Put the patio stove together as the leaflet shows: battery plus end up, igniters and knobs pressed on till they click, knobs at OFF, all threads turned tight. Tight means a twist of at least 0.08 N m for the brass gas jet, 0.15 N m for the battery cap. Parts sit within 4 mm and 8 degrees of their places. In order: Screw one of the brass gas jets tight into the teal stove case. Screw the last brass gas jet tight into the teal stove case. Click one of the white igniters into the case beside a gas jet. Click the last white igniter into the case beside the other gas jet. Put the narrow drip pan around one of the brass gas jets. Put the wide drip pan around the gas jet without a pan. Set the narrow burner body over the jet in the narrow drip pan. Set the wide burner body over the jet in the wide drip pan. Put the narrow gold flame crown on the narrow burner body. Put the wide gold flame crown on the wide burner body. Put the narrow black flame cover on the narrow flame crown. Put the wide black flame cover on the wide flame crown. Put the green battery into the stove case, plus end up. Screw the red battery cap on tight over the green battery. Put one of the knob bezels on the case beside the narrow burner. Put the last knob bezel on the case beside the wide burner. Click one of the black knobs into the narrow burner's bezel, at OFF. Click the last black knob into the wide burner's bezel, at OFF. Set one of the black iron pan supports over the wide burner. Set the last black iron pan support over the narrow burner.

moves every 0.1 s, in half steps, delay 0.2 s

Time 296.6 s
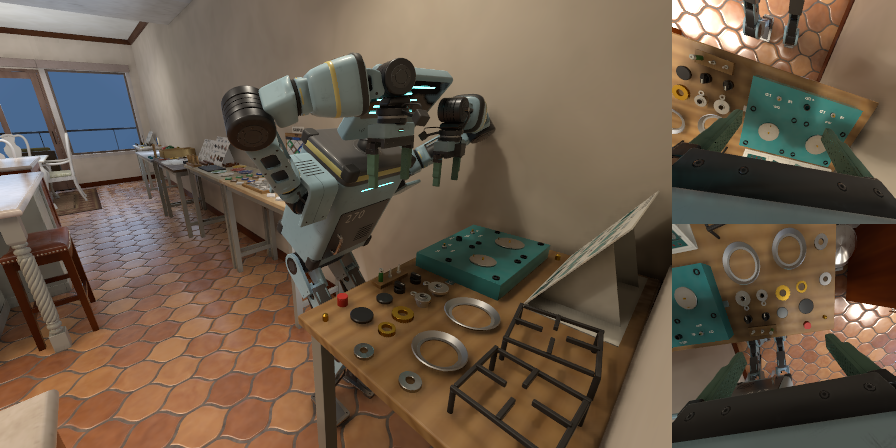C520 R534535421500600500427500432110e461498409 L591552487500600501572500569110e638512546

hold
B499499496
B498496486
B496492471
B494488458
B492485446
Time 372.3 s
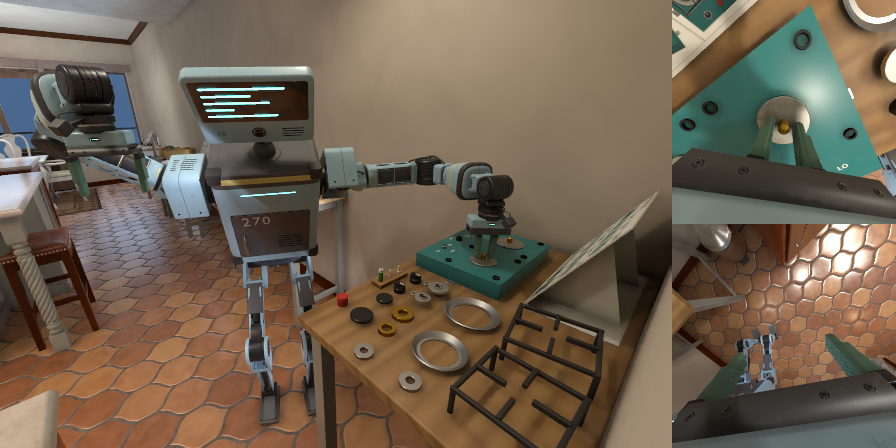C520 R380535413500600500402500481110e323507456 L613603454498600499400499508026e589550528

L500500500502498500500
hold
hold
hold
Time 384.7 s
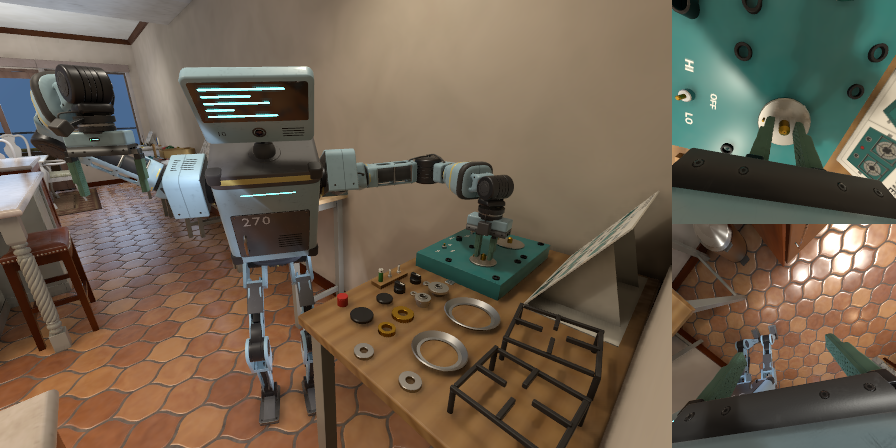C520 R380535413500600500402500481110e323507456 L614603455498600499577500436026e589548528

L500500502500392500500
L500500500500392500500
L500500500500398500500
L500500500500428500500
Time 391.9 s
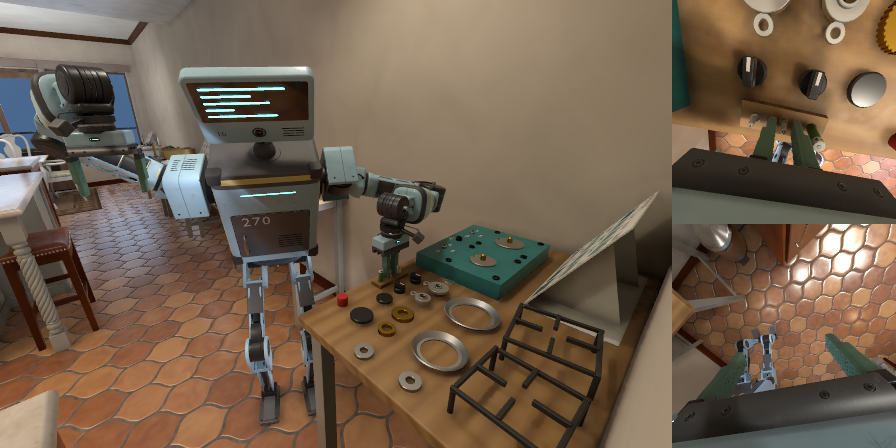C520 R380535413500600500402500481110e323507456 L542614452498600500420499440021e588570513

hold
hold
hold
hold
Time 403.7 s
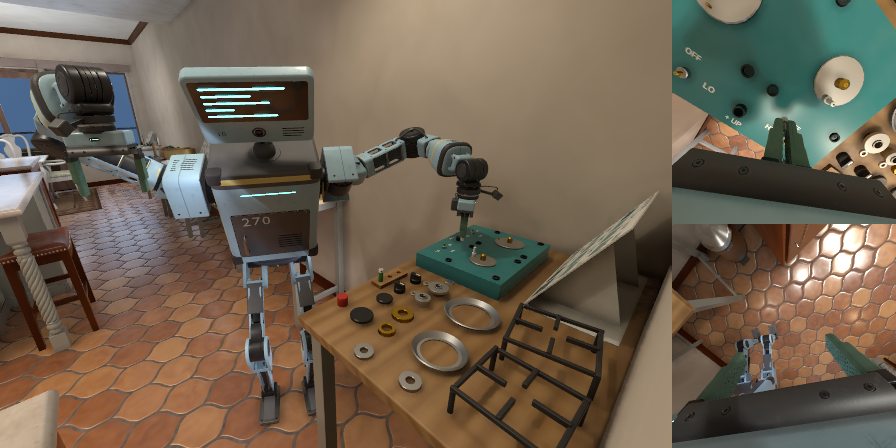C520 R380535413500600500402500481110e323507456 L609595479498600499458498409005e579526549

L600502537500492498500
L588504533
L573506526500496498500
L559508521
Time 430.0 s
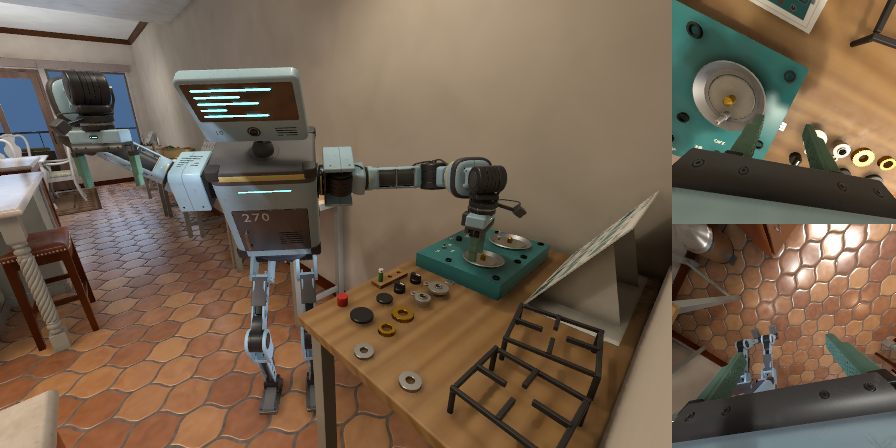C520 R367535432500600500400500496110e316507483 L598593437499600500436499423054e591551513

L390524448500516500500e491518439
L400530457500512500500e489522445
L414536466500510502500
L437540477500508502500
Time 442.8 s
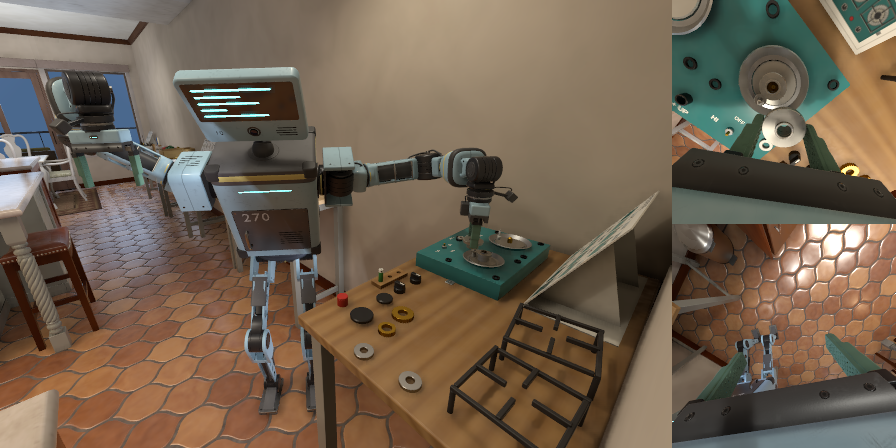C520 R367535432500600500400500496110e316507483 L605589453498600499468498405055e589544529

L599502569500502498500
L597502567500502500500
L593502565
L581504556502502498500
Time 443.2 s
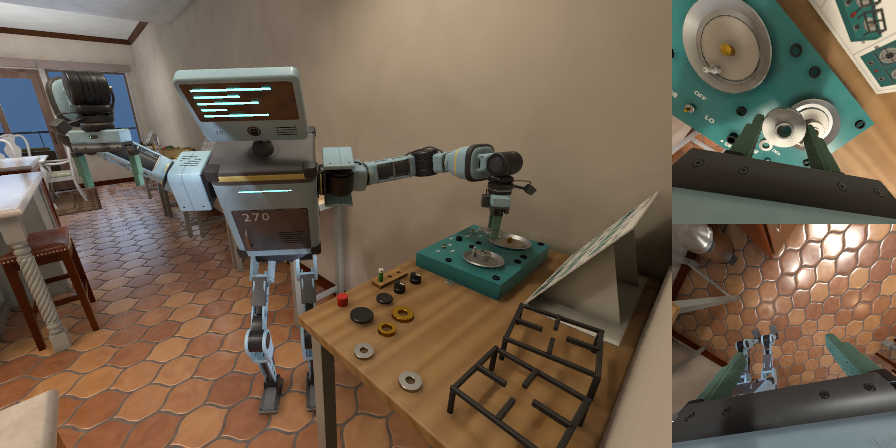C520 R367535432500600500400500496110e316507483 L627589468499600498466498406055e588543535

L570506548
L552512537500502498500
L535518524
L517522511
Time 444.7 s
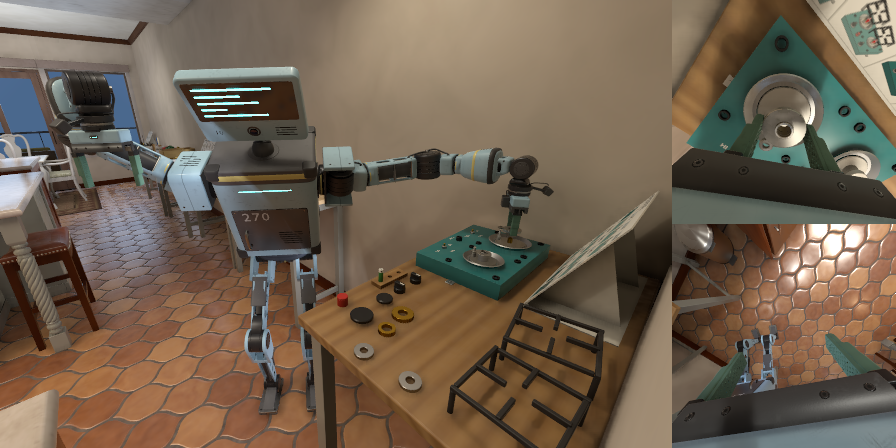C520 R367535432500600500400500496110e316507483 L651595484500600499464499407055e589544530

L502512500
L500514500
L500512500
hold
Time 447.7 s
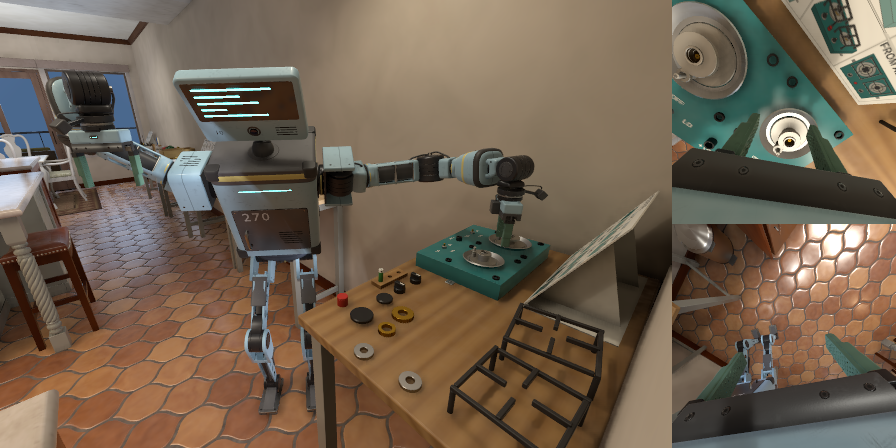C520 R367535432500600500400500496110e316507483 L624590453500600499471499404066e590547522

L408504417500490502500
L404504421500490502500
L402506425500490500500e493520434
L400508427500492500500e487520431
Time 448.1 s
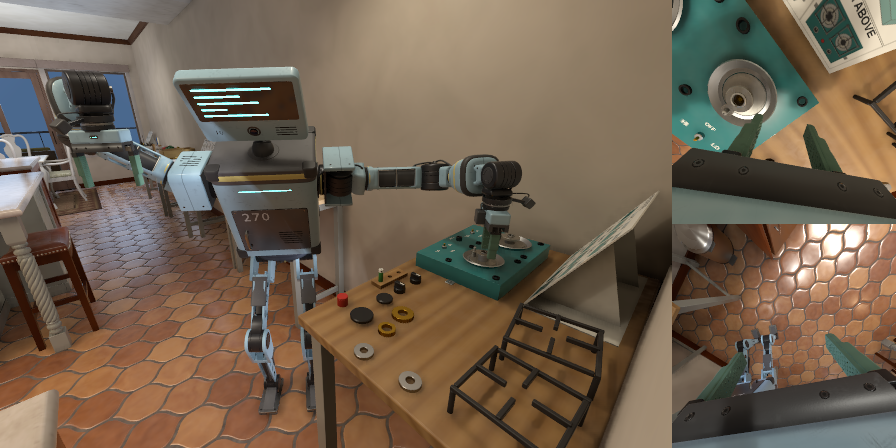C520 R367535432500600500400500496110e316507483 L604591435499600499478499403054e590553509

L397508429500492500500
L397514433500490502500
L395514437500490502500
L393516441500492500500
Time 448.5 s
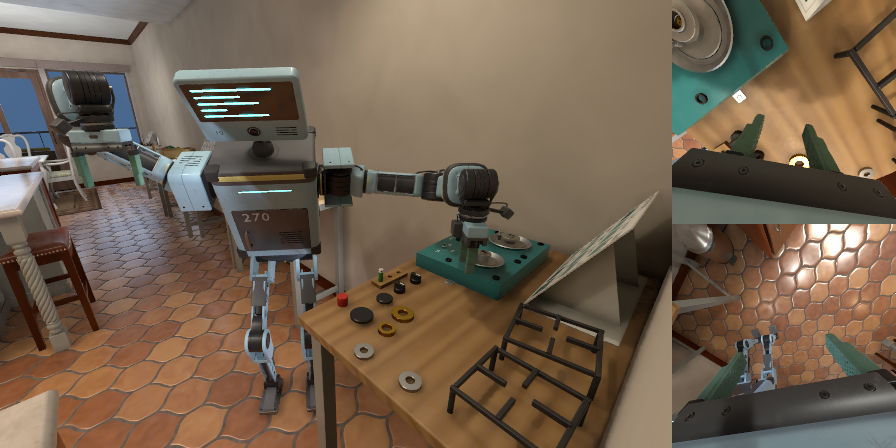C520 R367535432500600500400500496110e316507483 L582592419500600500484500401054e587558494

L391520442500492500500
L391524446500492500500e460518428
L392530451500492502500e459508434
L402536455500494502500e461504442
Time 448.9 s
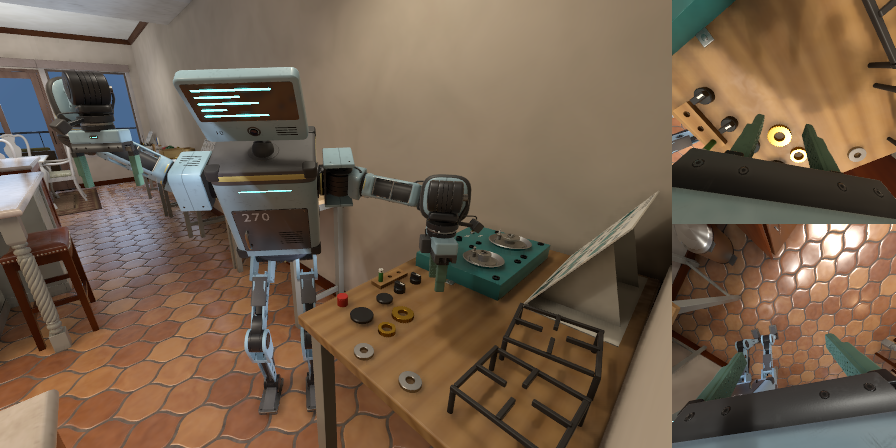C520 R367535432500600500400500496110e316507483 L558596406499600500491500400054e580563477

L416542464500496500500e462510450
L435546475
L455546484498498500500
L474542491
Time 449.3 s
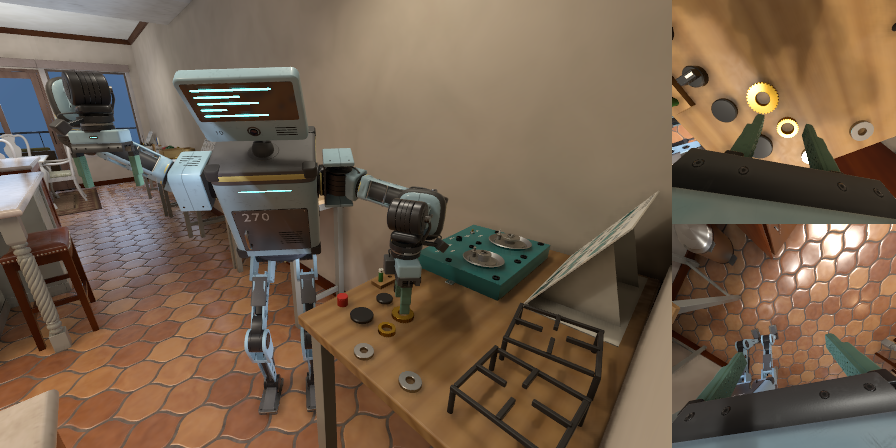C520 R367535432500600500400500496110e316507483 L537603397499600501496501400054e571565464

L488534495500498500500
L496522500
L500510500
hold
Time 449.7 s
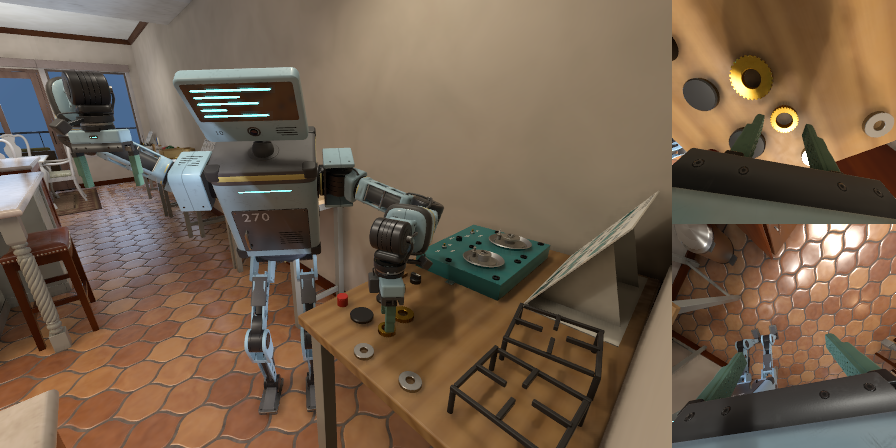C520 R367535432500600500400500496110e316507483 L530612394499600500498500400054e568570461

L500500500
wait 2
L500510500
L500522500
L500522500
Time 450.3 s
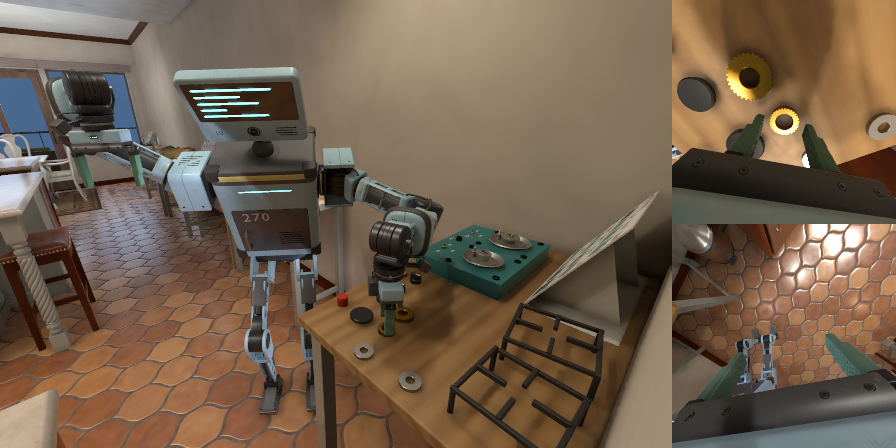C520 R367535432500600500400500496110e316507483 L530614394499600500498500400054e568570461

L500514500
L500508500
hold
hold
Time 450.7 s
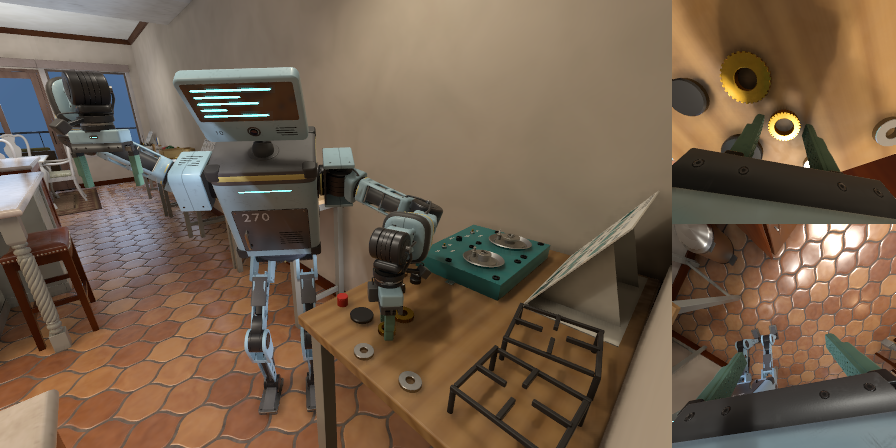C520 R367535432500600500400500496110e316507483 L530618394499600500498500400054e568572461

L500500500500500502460
L500500500500500502460
L500500500500500500460
L500500500500500500460
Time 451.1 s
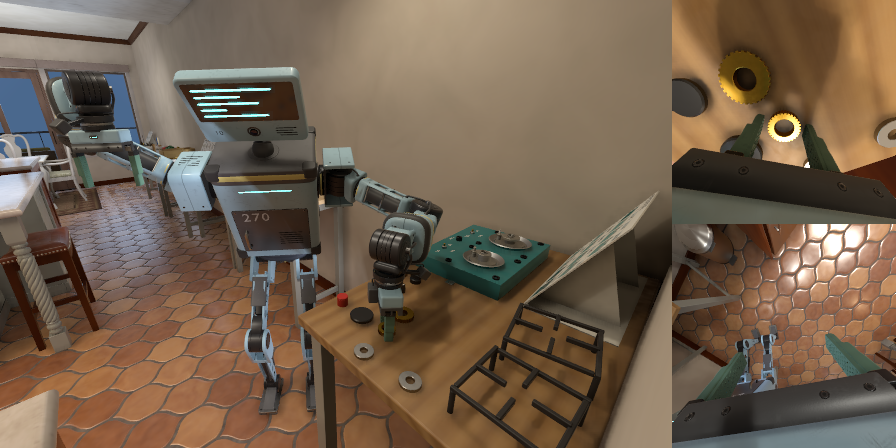C520 R367535432500600500400500496110e316507483 L530618394499600500498500400051e568572462

hold
hold
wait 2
L502478502
L506456504
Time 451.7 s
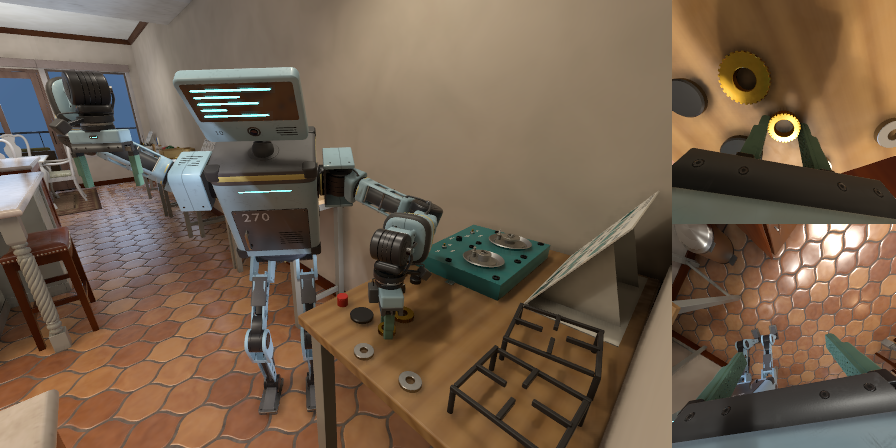C520 R367535432500600500400500496110e316507483 L530618394498600500498500400040e568572462

L519436515
L539428528
L562432543
L579442558500500500500
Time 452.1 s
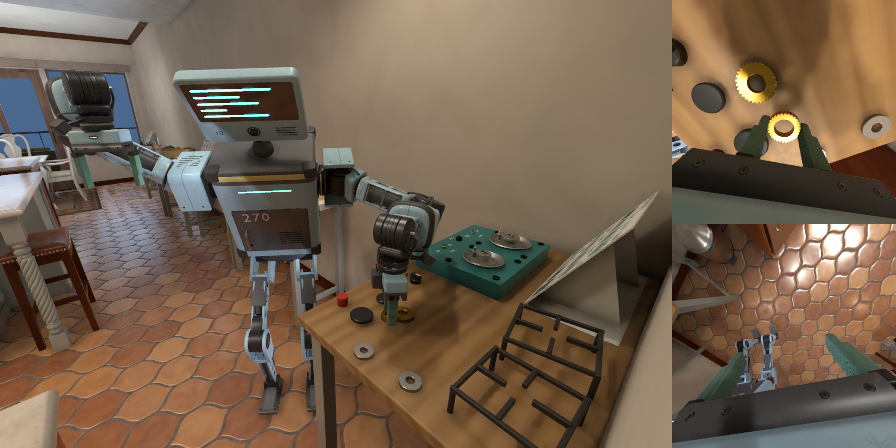C520 R367535432500600500400500496110e316507483 L532610396499600500498500400040e569569463

L589454567e552468577
L595464569e550468587
L597474571
L596480573
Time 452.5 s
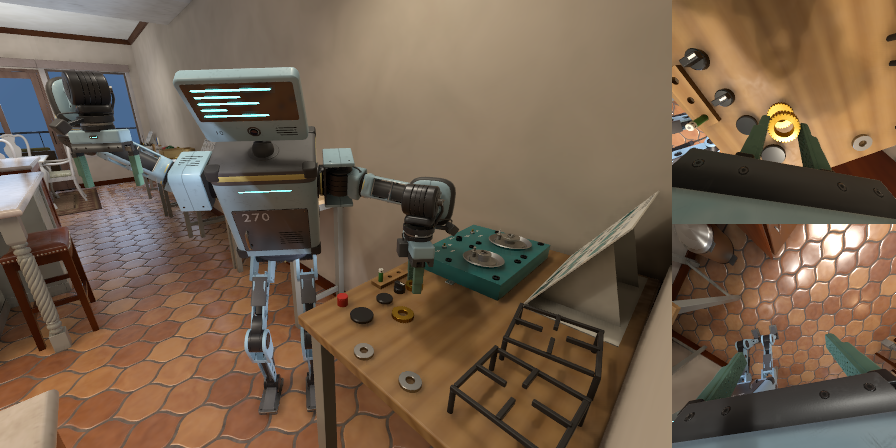C520 R367535432500600500400500496110e316507483 L551596409499600500498500400040e580562476

L598486573
L599488571
L598492573
L598494573
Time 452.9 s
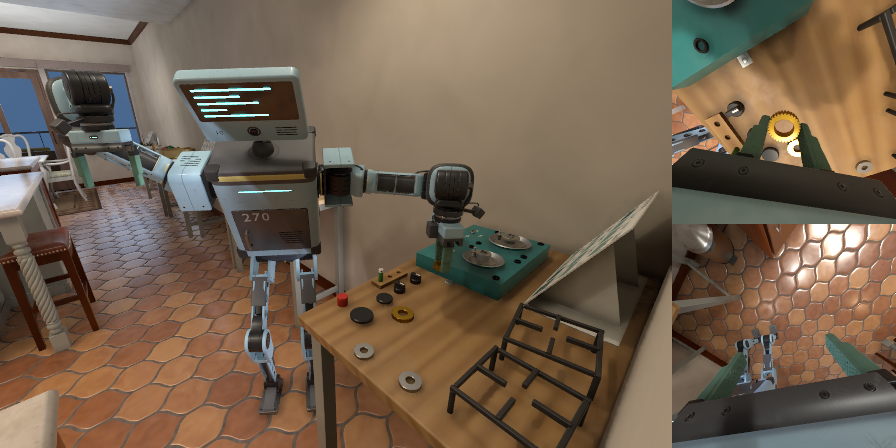C520 R367535432500600500400500496110e316507483 L572592425498600500498500400040e588557496

L598496573
L597498571
L589502565
L579502558e496486548
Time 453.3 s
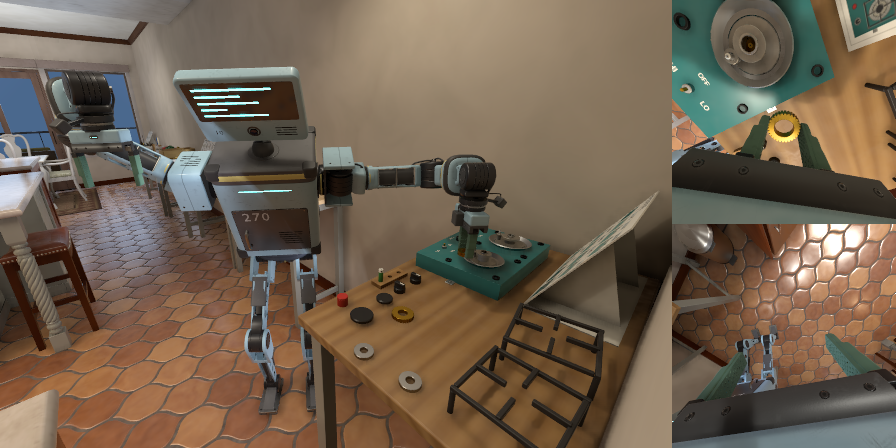C520 R367535432500600500400500496110e316507483 L594591440498600500498500400040e591550515

L564504549
L550508539
L531514524
L515518511
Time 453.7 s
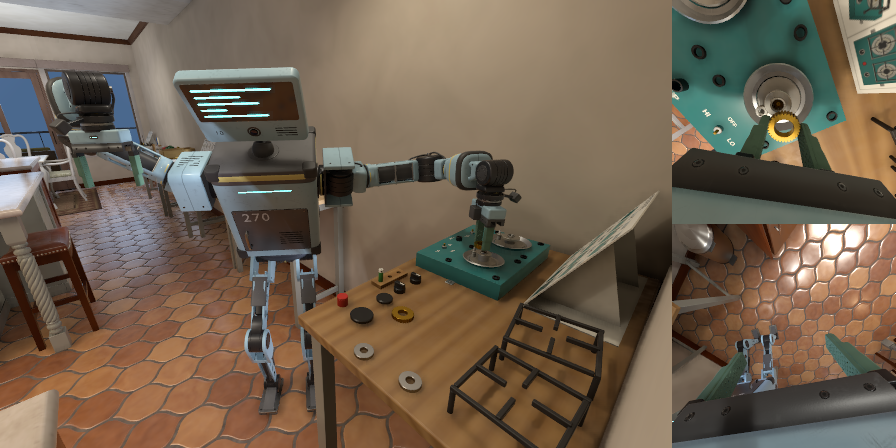C520 R367535432500600500400500496110e316507483 L610592452498600499498499400040e590547525

L506514502
hold
L498500500
L498500500
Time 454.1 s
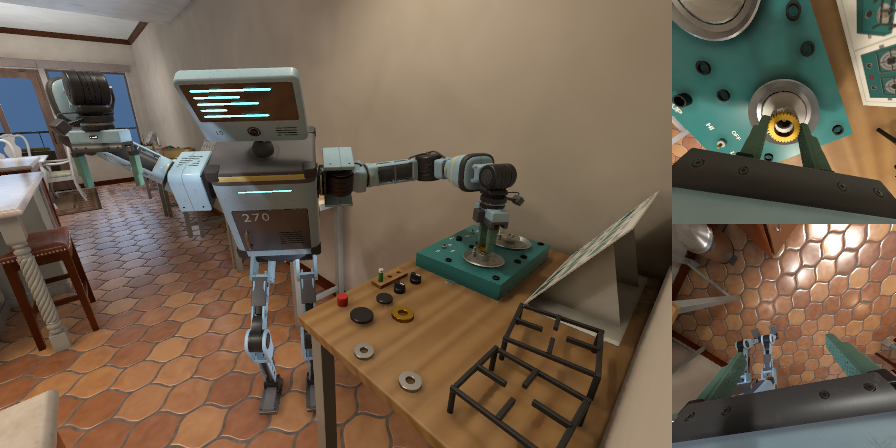C520 R367535432500600500400500496110e316507483 L614595454499600500498500400040e589546527

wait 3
L500500500
hold
hold
L500502500
L500504500
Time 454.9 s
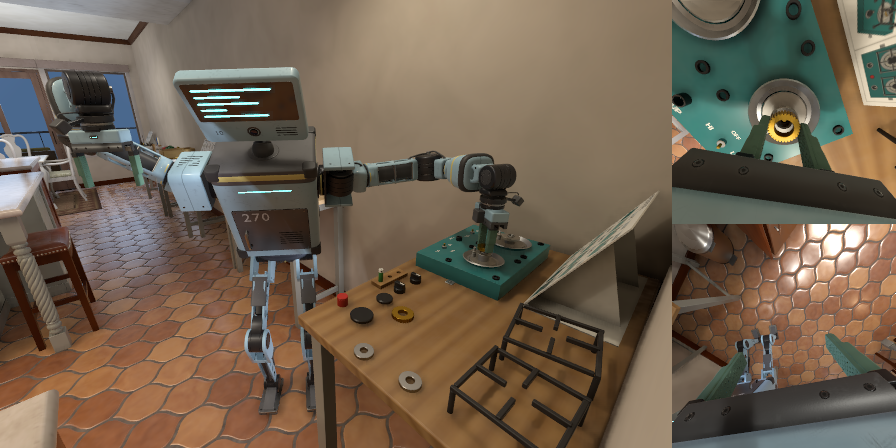C520 R367535432500600500400500496110e316507483 L613596454499600500498499400040e589546528

L500506500
L500508500
L500510500
L500510500
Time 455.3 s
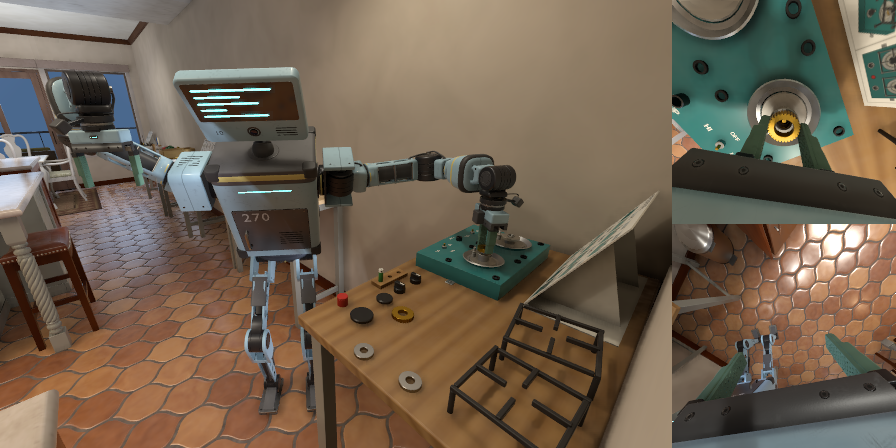C520 R367535432500600500400500496110e316507483 L614597454499600499498499400040e589546528

hold
hold
hold
hold
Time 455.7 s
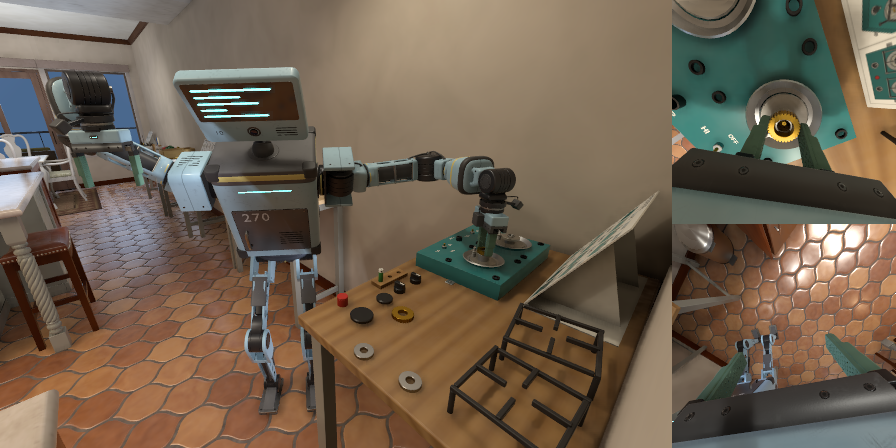C520 R367535432500600500400500496110e316507483 L614598454499600500498500400040e589546528

L500500500500500500511
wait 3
L500498500
L496480498
L490462494500502500500
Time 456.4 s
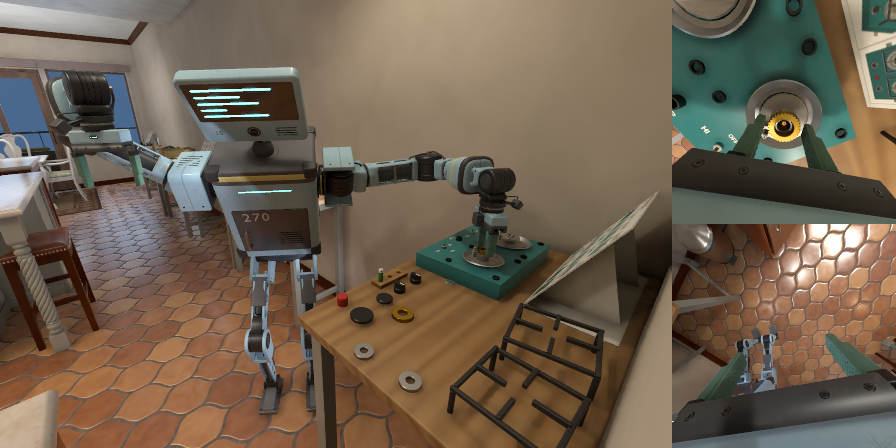C520 R367535432500600500400500496110e316507483 L614598454499600500498500400051e589546528

L471460481500504500500
L446468465500506500500
L423478448500508500500
L407488435500510500500
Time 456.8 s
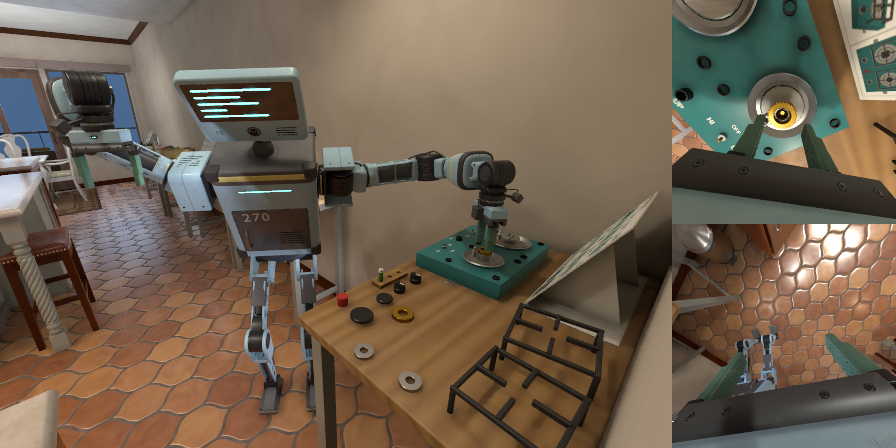C520 R367535432500600500400500496110e316507483 L611592452499600499497499400051e590546526

L399496431500514500500
L397502431500514502518
L397508431500514502500
L395512431500516500500e492526417
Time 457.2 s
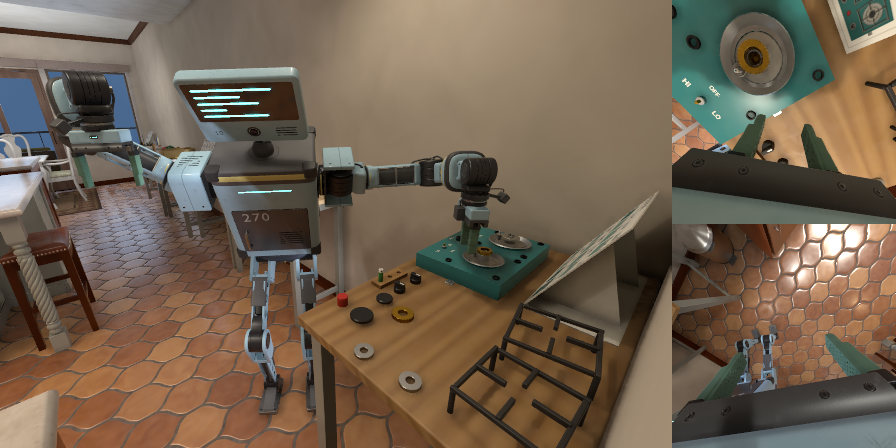C520 R367535432500600500400500496110e316507483 L591589440499600499489499401051e591550515

L395516431500516500500
L399520431500516500500
L401534435500514500500
L407544437500512500500
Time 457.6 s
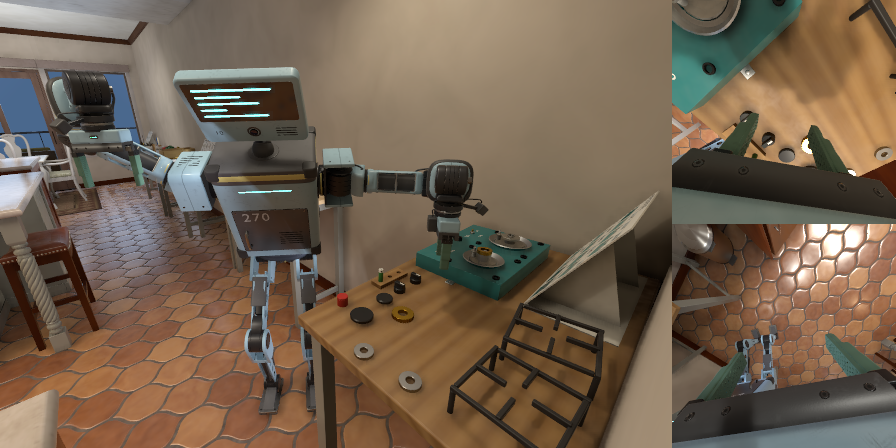C520 R367535432500600500400500496110e316507483 L568591425499600500477500403069e588556497

L423554448500512500500
L440560461500510500500
L461560474498506502500
L479556485498504502500
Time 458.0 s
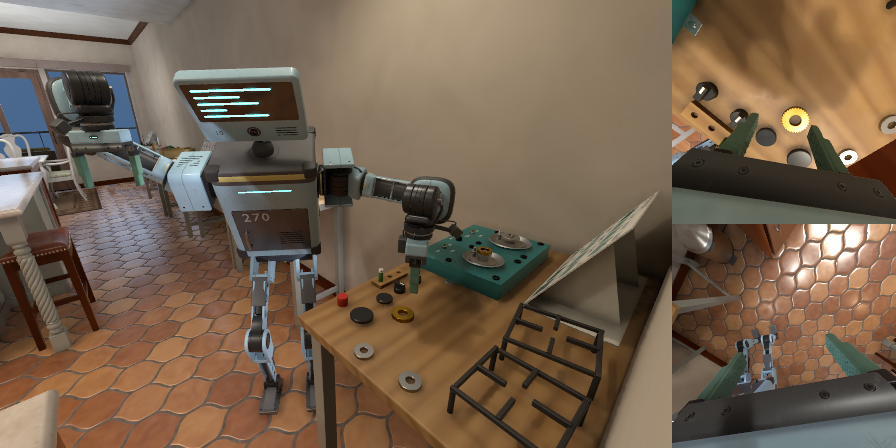C520 R367535432500600500400500496110e316507483 L548600412499600501468500405069e582563479

L492544494500504500500
L496528498
L500514500
L500506500
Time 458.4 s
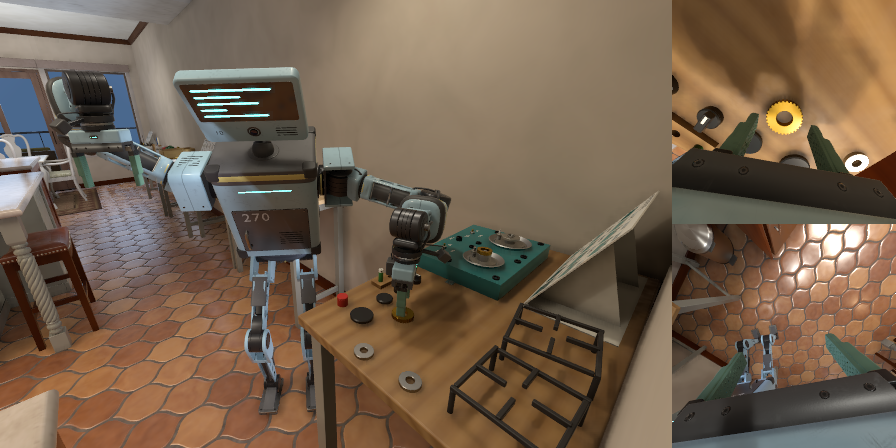C520 R367535432500600500400500496110e316507483 L542611408499600500464500407069e579568476

hold
hold
hold
L500512500
L502522502
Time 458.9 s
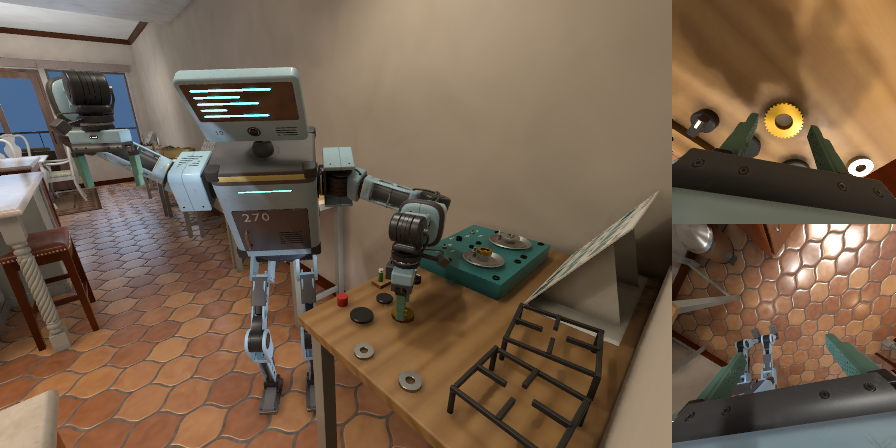C520 R367535432500600500400500496110e316507483 L542614408499600500464500407069e579569476

L502522502
L500514500
L500508498e502494502
hold
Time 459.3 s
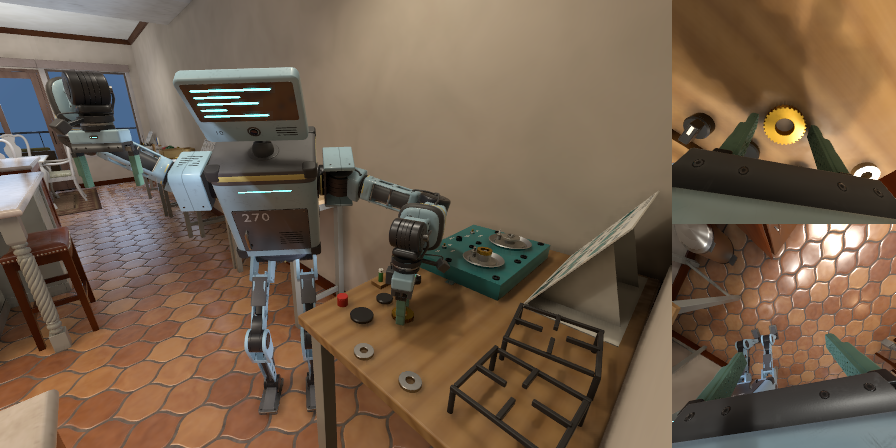C520 R367535432500600500400500496110e316507483 L542618408499600500464500407069e579570476

hold
L498500500500500500460
L498500500500500500460
L500500500500500500460
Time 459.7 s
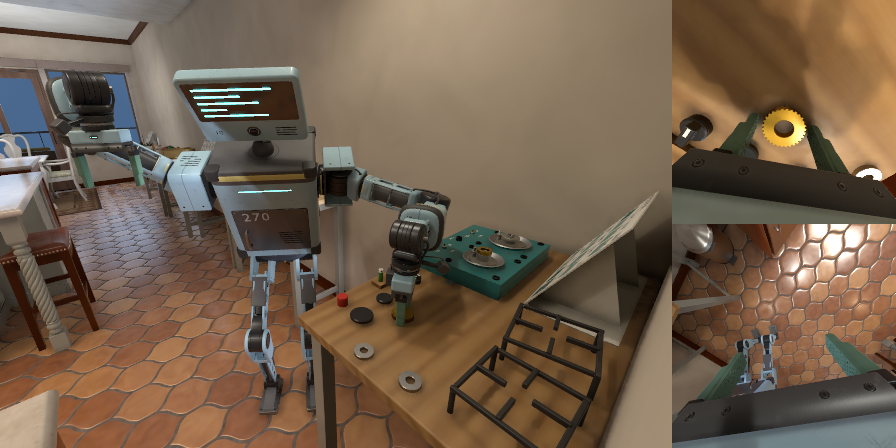C520 R367535432500600500400500496110e316507483 L542618408499600500464500407066e579569476

L500500500500500500490
L500500500500500500490
L500500500500500500490
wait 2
L502478502
L506454504
L519432515
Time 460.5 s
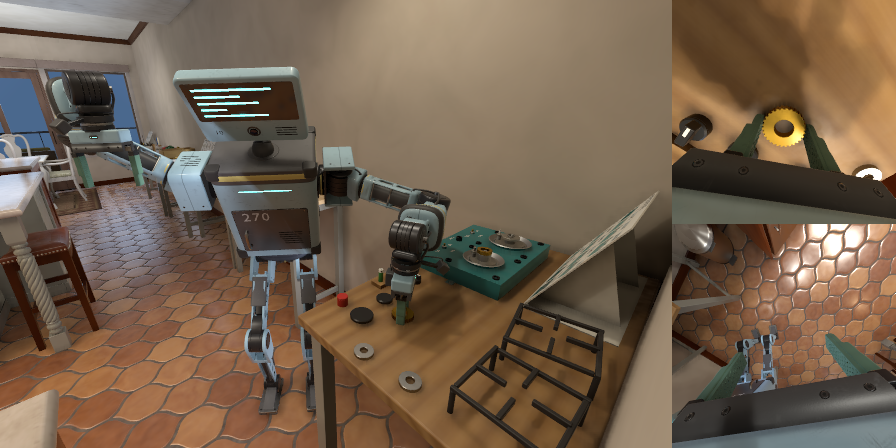C520 R367535432500600500400500496110e316507483 L542618408499600501464500407055e579570476

L537424528
L562426543
L579438556
L591452567
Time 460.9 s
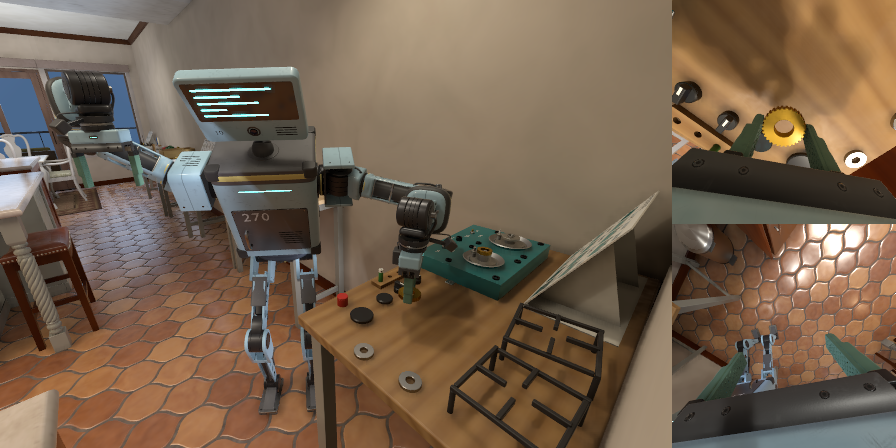C520 R367535432500600500400500496110e316507483 L548603412499600500464500407055e581565479

L597464571500500500500
L601474571
L601482571
L600486573
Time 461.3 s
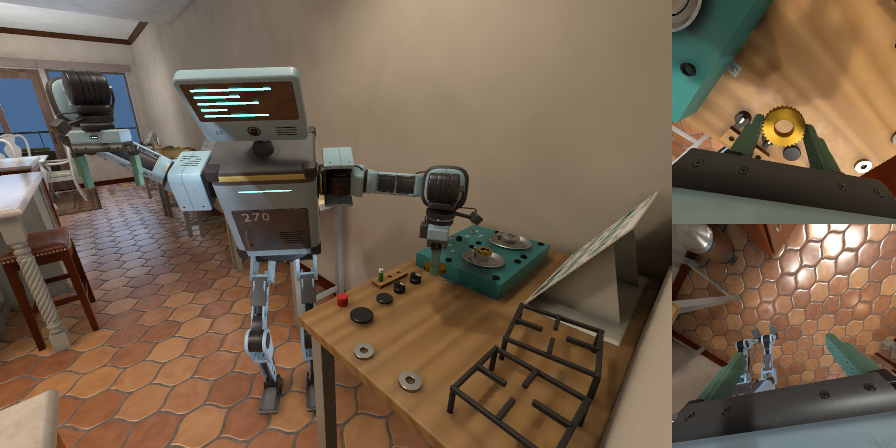C520 R367535432500600500400500496110e316507483 L569594427499600500464499407055e588557497

L602490573
L600494573
L600498573e495478568
L600498573
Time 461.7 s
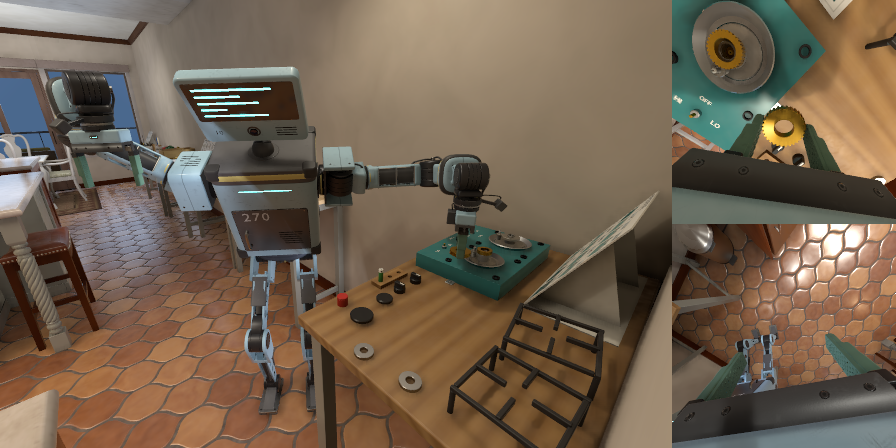C520 R367535432500600500400500496110e316507483 L591592442499600500464499407055e590550517

L602498573500500498500
L600500573
L600500573
L600500573
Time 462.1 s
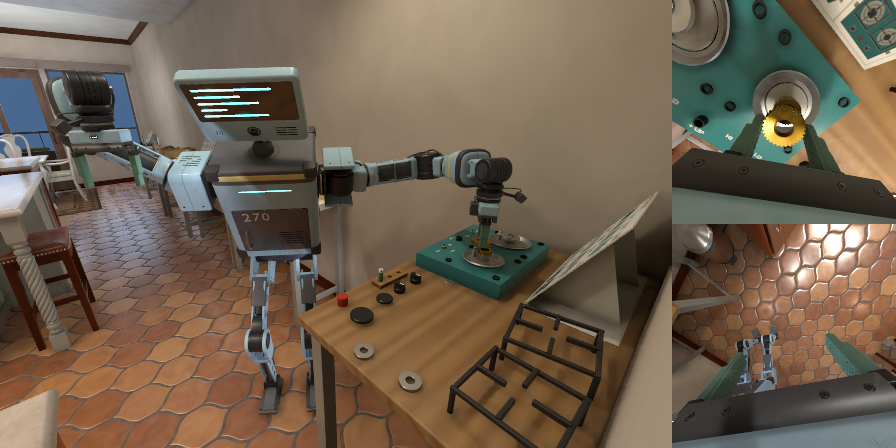C520 R367535432500600500400500496110e316507483 L614592458499600499464499407055e589545530

L598502573
L591502567
L579504558
L566504547
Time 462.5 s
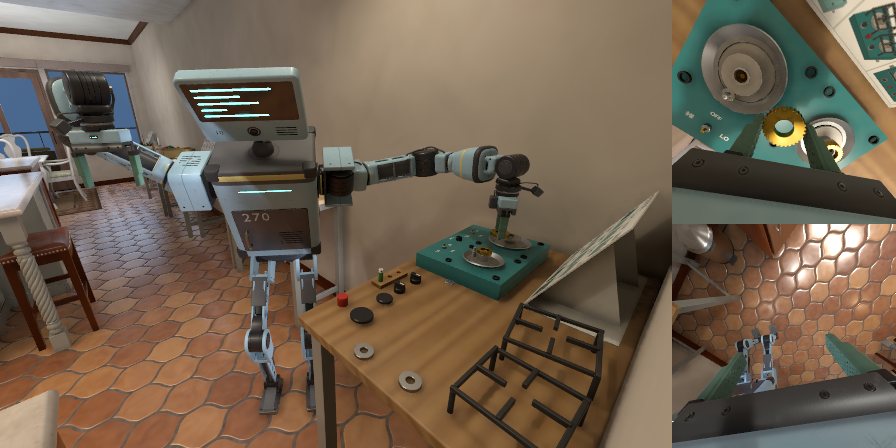C520 R367535432500600500400500496110e316507483 L636592473499600499464499407055e588543534

L552506537500500500500
L533512522
L515516511
L506512502
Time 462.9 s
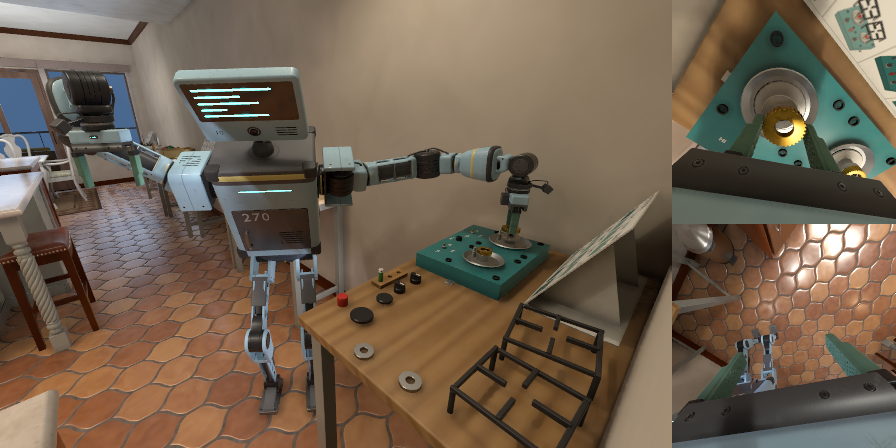C520 R367535432500600500400500496110e316507483 L650593483499600499464498407055e589544531

hold
L498502500
hold
hold
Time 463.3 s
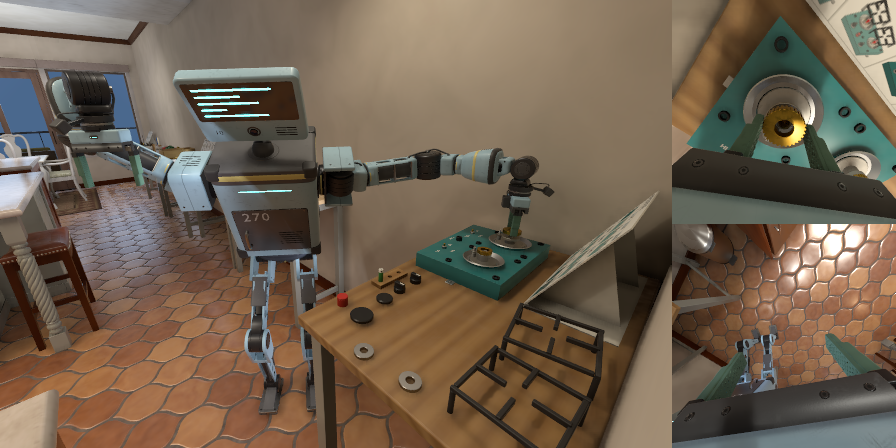C520 R367535432500600500400500496110e316507483 L651596484499600499464499407055e589544530

L500498498
hold
hold
hold
L500500500
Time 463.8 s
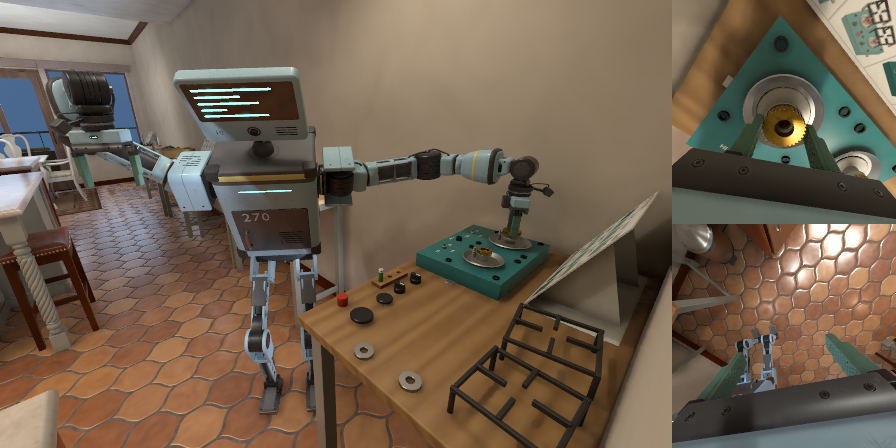C520 R367535432500600500400500496110e316507483 L651596484499600499464499407055e589544530

L500504500500500502500
L500506500
L500508500
L500508500
L500508500
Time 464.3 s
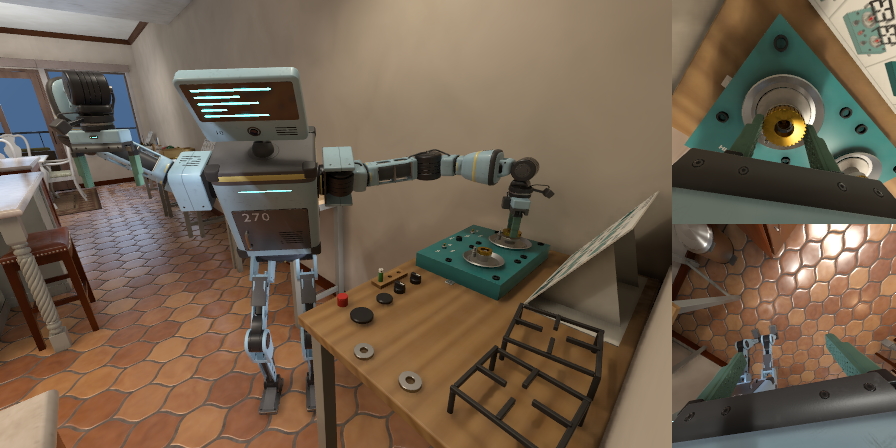C520 R367535432500600500400500496110e316507483 L651597484498600499464498407055e589545529

hold
hold
L498498500
hold
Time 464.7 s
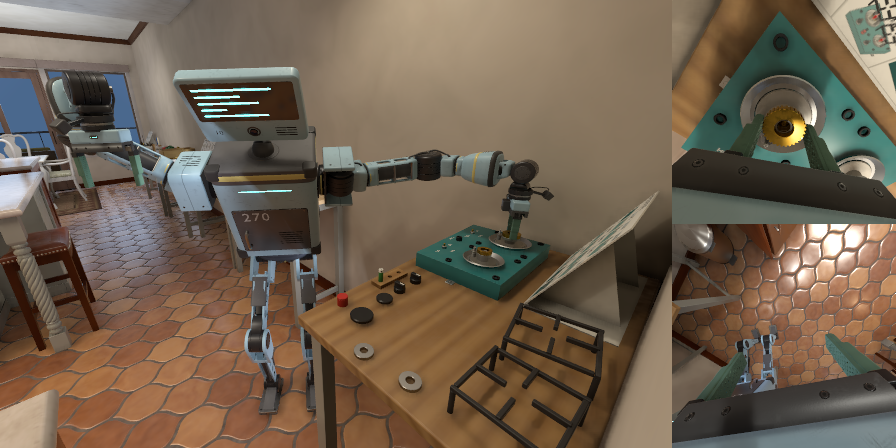C520 R367535432500600500400500496110e316507483 L651599483498600499464498407055e589545529

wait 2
L500500500500500500510
hold
L500500500
hold
L500498500
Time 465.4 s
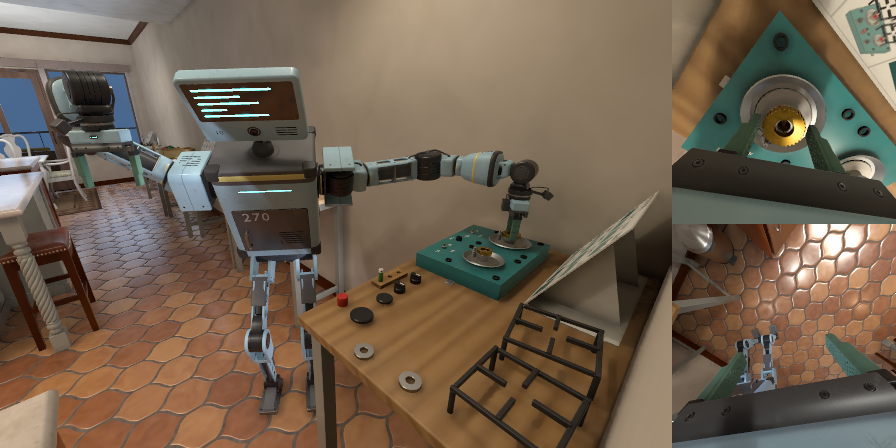C520 R367535432500600500400500496110e316507483 L651599484498600499464498407065e589545529

L496482498
L488464493
L465462482e497496518
L439468469502498500500
L416476456502496498500
